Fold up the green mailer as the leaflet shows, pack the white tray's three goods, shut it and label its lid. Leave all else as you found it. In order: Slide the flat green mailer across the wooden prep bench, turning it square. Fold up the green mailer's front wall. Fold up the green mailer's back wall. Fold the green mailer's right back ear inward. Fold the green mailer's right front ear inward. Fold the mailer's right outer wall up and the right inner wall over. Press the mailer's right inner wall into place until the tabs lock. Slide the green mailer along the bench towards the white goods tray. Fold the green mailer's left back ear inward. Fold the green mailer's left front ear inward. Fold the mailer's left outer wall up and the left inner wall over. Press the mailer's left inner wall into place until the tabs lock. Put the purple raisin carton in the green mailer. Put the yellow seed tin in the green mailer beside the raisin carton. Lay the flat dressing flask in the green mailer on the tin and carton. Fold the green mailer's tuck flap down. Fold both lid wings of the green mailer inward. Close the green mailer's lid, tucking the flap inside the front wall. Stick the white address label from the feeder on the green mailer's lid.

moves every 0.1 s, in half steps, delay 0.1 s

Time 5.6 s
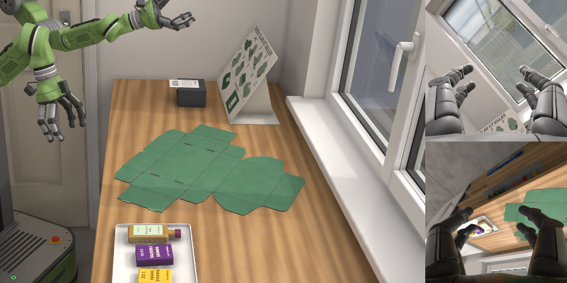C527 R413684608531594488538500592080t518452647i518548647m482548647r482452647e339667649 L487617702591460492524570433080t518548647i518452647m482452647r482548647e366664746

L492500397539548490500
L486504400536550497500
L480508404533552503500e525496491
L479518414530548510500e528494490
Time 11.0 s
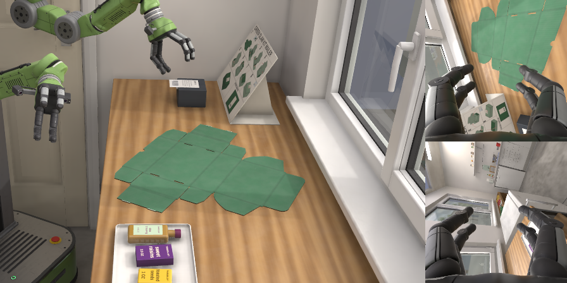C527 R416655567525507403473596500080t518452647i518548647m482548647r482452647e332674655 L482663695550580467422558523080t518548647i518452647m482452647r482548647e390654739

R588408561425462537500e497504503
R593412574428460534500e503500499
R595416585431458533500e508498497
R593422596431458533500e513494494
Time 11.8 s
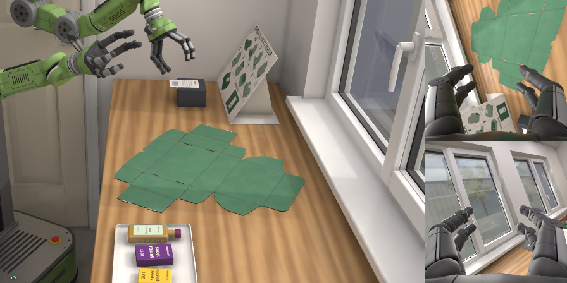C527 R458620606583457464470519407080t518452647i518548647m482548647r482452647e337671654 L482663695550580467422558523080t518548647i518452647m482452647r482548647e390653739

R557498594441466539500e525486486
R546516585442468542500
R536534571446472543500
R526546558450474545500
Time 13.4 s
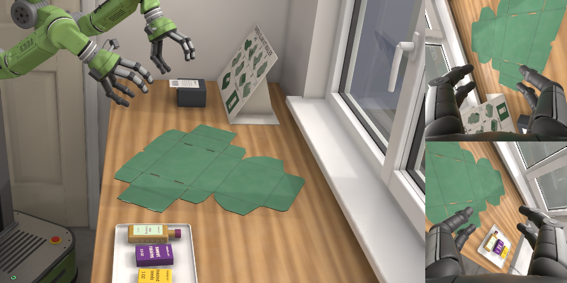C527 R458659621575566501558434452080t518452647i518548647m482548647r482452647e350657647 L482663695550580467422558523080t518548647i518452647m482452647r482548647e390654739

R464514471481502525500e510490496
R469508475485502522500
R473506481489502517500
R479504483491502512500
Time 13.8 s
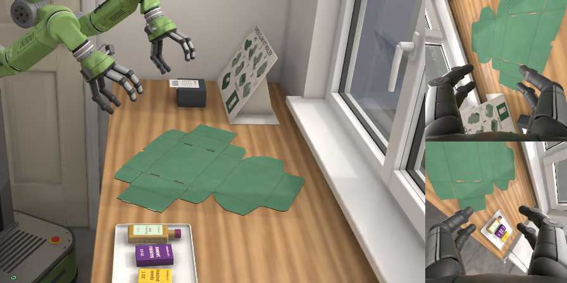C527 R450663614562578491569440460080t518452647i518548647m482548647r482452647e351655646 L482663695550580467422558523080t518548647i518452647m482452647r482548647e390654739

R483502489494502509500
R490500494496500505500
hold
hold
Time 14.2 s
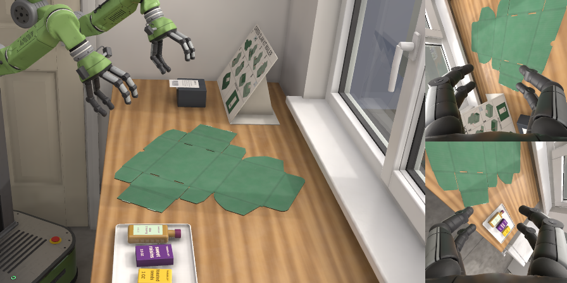C527 R448664612559580488572442462080t518452647i518548647m482548647r482452647e351654646 L482663695550580467422558523080t518548647i518452647m482452647r482548647e390654739

hold
hold
hold
R497496503
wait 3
R497502501 L497502501
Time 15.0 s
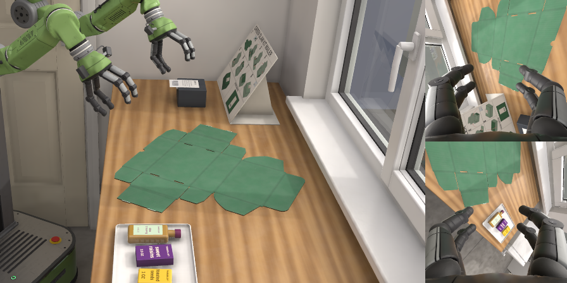C527 R448663612559580488571442462080t518452647i518548647m482548647r482452647e351654646 L482663695550580467422558523080t518548647i518452647m482452647r482548647e390654739

R497512501e505514498 L497512501e503516499
R497526501e505530498 L497526501e503532499
R498540499e505542498 L497540501e503542499
R500548500e503546499 L500548500e500546500
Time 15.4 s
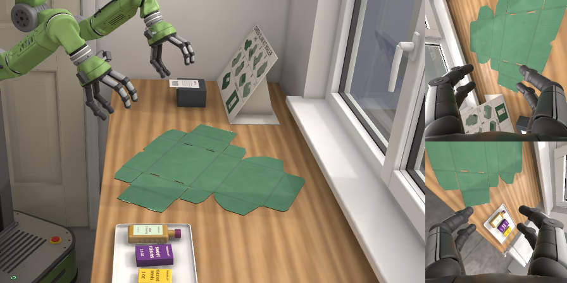C527 R448668612559580488571442462080t518452647i518548647m482548647r482452647e351658646 L482668695550580467422558523080t518548647i518452647m482452647r482548647e390657739

R497556501e500550500 L500558500e497552501
R497554503e500550500 L497552501e497552501
R497544501e503544499 L497542501e500546500
R497536501e505538498 L497536501e503542499
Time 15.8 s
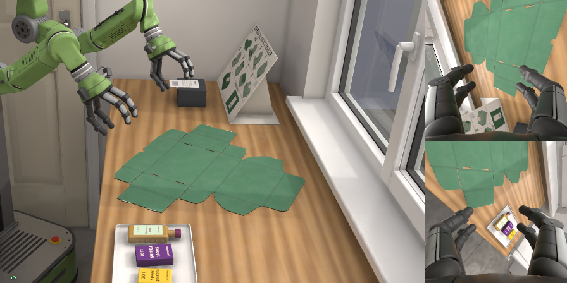C527 R448681612559580488572442462080t518452647i518548647m482548647r482452647e351671647 L482680695550580467422558523080t518548647i518452647m482452647r482548647e390670739

R497538501e503540499 L497538501e503542499
R497544501e503542499 L497542501e500544500
R498542499e503542499 L497542501e500542500
R498538499e505540498 L499538502e502540501
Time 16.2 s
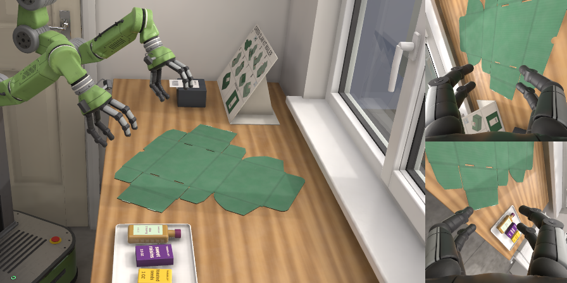C527 R448690612559580488572442462080t518452647i518548647m482548647r482452647e351680646 L482690695550580467422558523080t518548647i518452647m482452647r482548647e390680739

R497532501e505536498 L500532500e504538500
R497520501e507528499 L498520499e505530498
hold
hold
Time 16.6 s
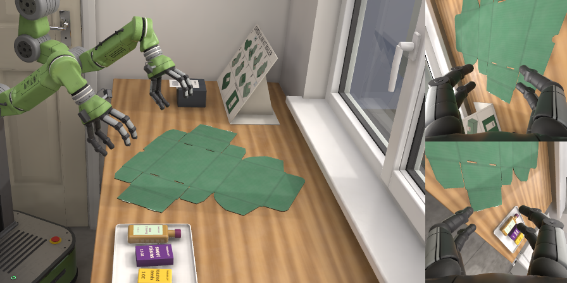C527 R448694612559580488571441462080t518452647i518548647m482548647r482452647e352686646 L482695695550580467422558523080t518548647i518452647m482452647r482548647e390686739

R497500501
hold
hold
R542510502500502496500 L545508505497500497500
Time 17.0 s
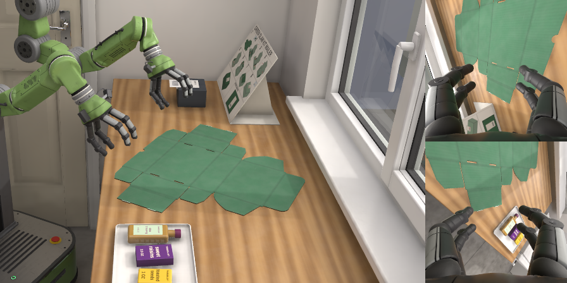C527 R448694612559580488571441462080t518452647i518548647m482548647r482452647e352686646 L482694695550580467422558523080t518548647i518452647m482452647r482548647e390685739

R585518502499504491500 L591518509494500493500
R604522503499504491500 L613524509493500491500
R604522503498504488500 L615522509491500490500
R600520503499504487500 L610518510491500490500
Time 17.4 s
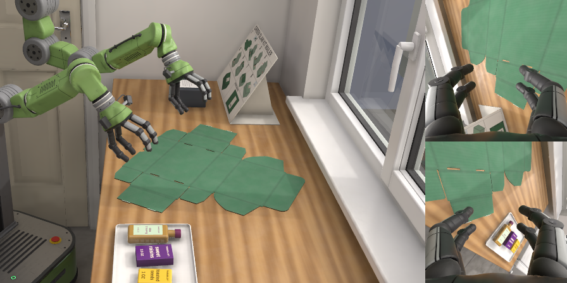C527 R466699612562577487568438460080t518452647i518548647m482548647r482452647e360685645 L502699696553577464424562521080t518548647i518452647m482452647r482548647e400684739

R596518502499502487500 L606516510492500488500
R598516503497502486500 L606516510492498488500
R592516502499504487500 L600516510491498490500
R558510502 L562510506
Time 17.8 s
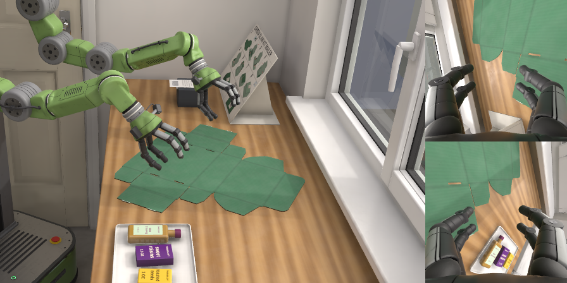C527 R490704613568571484561432459080t518452647i518548647m482548647r482452647e376680644 L528703698557571459429568517080t518548647i518452647m482452647r482548647e419678739

R517502500
L496496500
R494494500499500497500
L496498499501500498500
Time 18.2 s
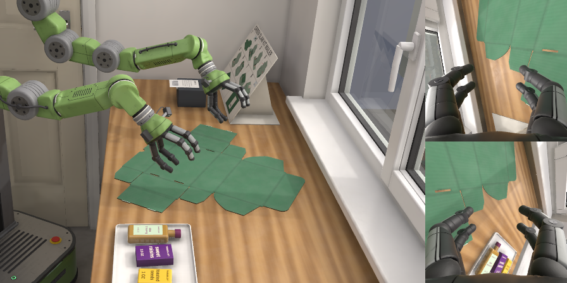C527 R493704613569570484560431458080t518452647i518548647m482548647r482452647e377680644 L531704699559570459429569516080t518548647i518452647m482452647r482548647e420677739

hold
R500502500
hold
hold
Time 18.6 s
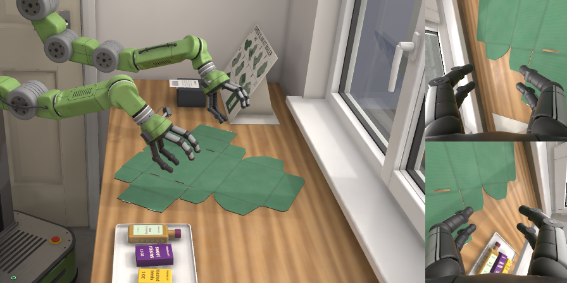C527 R493704613570570484560431459080t518452647i518548647m482548647r482452647e377680644 L531704698559570459430569517080t518548647i518452647m482452647r482548647e420677739

R496500499 L496496499
hold
hold
hold
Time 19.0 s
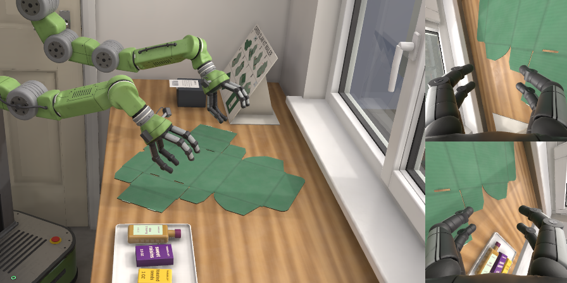C527 R493704612570570484560431459080t518452647i518548647m482548647r482452647e377680644 L531704698559570459430569517080t518548647i518452647m482452647r482548647e420677739

hold
hold
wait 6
R517536483 L523538501
R539574466 L550576499
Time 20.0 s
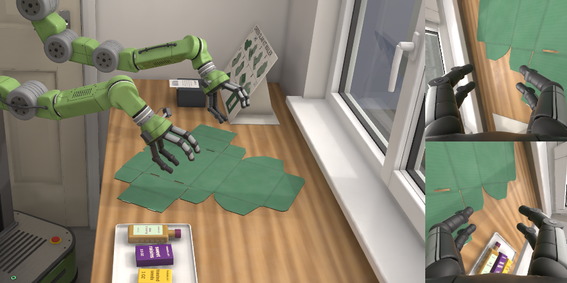C527 R494705612570570484559431459080t518452647i518548647m482548647r482452647e377680644 L532704698559569459430569516080t518548647i518452647m482452647r482548647e420677739

R543584463499500497500 L553586497500498500500
R533572472 L541576499
R514552486 L521556502
R501532496 L501534503
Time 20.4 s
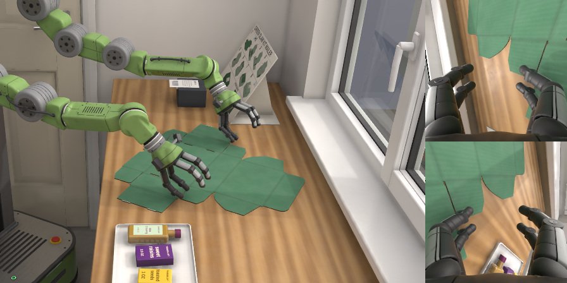C527 R502724605570570484559431459080t518452647i518548647m482548647r482452647e384679640 L543724698559570459429569516080t518548647i518452647m482452647r482548647e429673738

R493516508 L487516499
R490504515 L480506496
R491502518 L479502494
R491502516500498500500r500497500 L477502493r500504500
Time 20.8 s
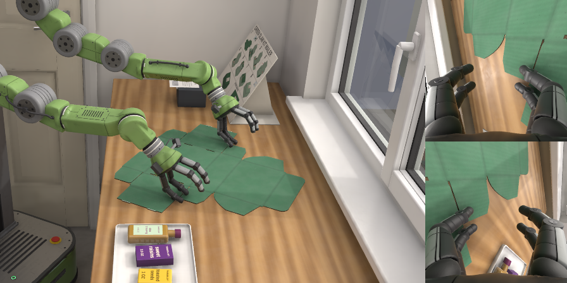C527 R501725607570569483559430459080t518452647i518548647m482548647r482454647e383681640 L540726697559569459430569516080t518548647i518452647m482452647r482545646e428676738

R487502510501494503500 L464502498502496501500
R481502503502488505500r500495500 L446502506502490505500r500505500
R472502500503482508500r500494500 L419504513501486507500r500507500
R464502498504478510500r500493500 L399506520503482510500r500509500
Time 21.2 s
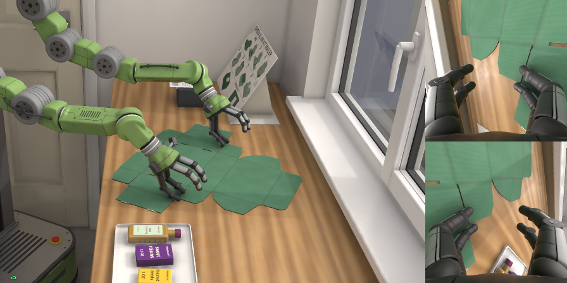C527 R498726609569571488563432463079t518453647i518548647m482548647r482456647e381682641 L532726698560571463428568513080t518548647i518452647m482452647r482543647e420682738

R460502499504476510500r500492500 L388506522504480512500r500510500
R461504501504474510500 L386508521504478512500r500511500
R462504504502474512500r500492500 L387510519501478513500r500511500e415540509
R461506506502474512500r500492499 L386510517501478513500r500511500
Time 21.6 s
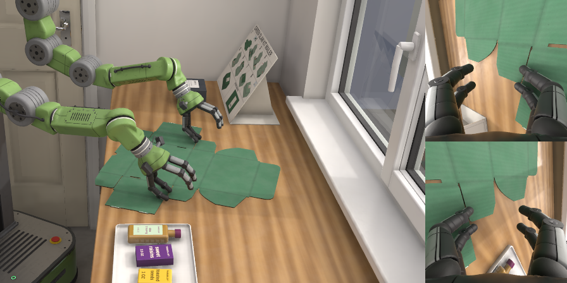C527 R489726610564577504575439475079t518453647i518548647m482548647r482455647e378682637 L505726703559576474421561501080t518548647i518452647m482452647r482544647e396695741

R460506508502474512500r500491499 L384510516501478513500r500512499
R459506511501474513500 L382512515501480513500
R458506513501474513500r500490500 L382512515501480513500r500513499
R459506516502476512500r500490500 L384512514501480513500
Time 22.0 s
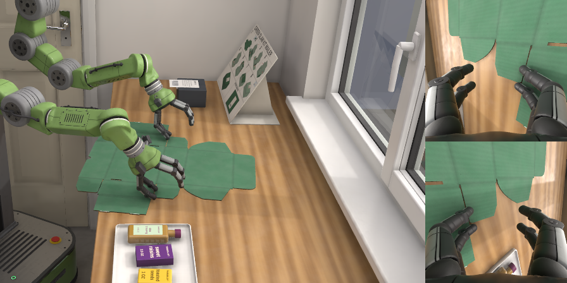C527 R482727612556581514583445489080t518453647i518548647m482548647r482454646e376682635 L483727707556581483417556490080t518548647i518452647m482452647r482545646e381698743

R464506514502480512500 L403510511499482513500r500514499
R475504509501484509500r500490500 L432508509500488511500
R494486500 L470488511r500514499
R510460491r500490499 L500464515501498503500
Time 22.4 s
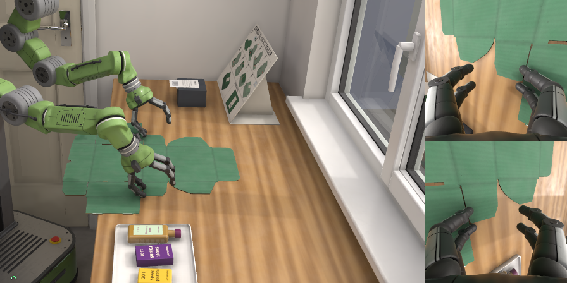C527 R475727615548585521587450500080t518453647i518548647m482548647r482452647e375680634 L465727709552585489415550482080t518548647i518452647m482452647r482548646e367699747

R514430497r500496499 L512434507r500506500
R510418508r500505500 L510422497r500494501
R503444510r500507501 L502446494r500490501
L498480499
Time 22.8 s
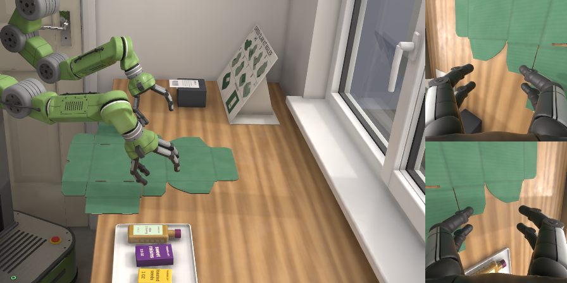C527 R478713614548585522587450500079t518453647i518548647m482548647r482447646e378674633 L467714710552585489415550481080t518548647i518452647m482452647r482556646e370694746

Rr500504500 Lr500494500
R499500502 L500498500
hold
R497498501
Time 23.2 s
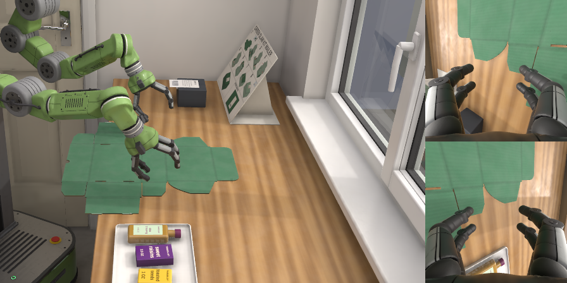C527 R478713615548585522587451500080t518453647i518548647m482548647r482452647e379673633 L467713709552585489415549481080t518548647i518452647m482452647r482548646e371693745

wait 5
L499500502
hold
hold
hold
B500498501
B500492504
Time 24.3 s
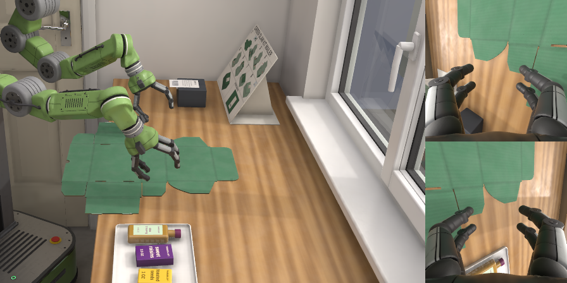C527 R478713615548585522587451500080t518452647i518548647m482548647r482452646e379673633 L467713710552585489415549481080t518548647i518452647m482452647r482548646e371693745

B500484509
B500476513
L496498494 B500468517
B500461521
